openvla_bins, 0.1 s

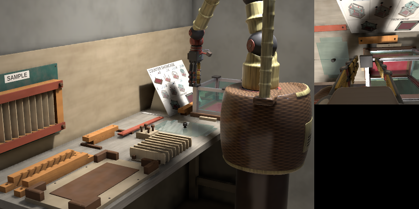R 217 -126 2530, 0 97 25, 51 -21 83, 58. Base. Camera 1556, -1 -97 -25

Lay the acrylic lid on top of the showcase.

128 122 126 127 129 128 112 128 128 128
